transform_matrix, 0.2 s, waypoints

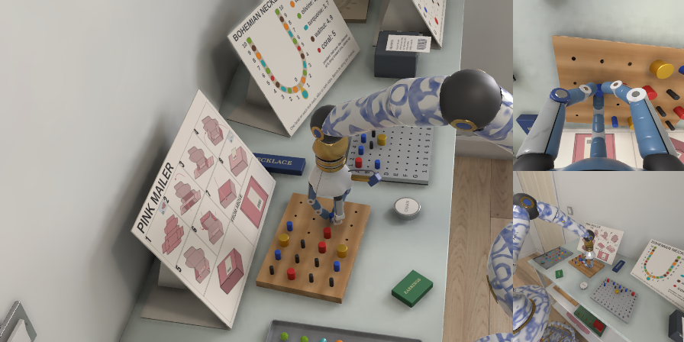R 510 -180 863, 1 -1 -100, 74 67 0, 9, tips 0 -11 146, 12 7 147, -11 6 147. Camera 641 924 2017, 1 -74 -67, -99 7 -10
matrix: -0.671 0.741 0.006 0.510 0.741 0.671 -0.011 -0.180 -0.012 -0.003 -1.000 0.863; gripper: 0.009; thumb: 0.000 -0.011 0.146; index: 0.012 0.007 0.147; middle: -0.011 0.006 0.147

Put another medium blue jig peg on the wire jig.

matrix: -0.671 0.741 0.006 0.510 0.741 0.672 -0.010 -0.180 -0.011 -0.003 -1.000 0.884; gripper: 0.000; thumb: 0.000 -0.002 0.141; index: -0.001 -0.001 0.138; middle: 0.002 -0.002 0.138
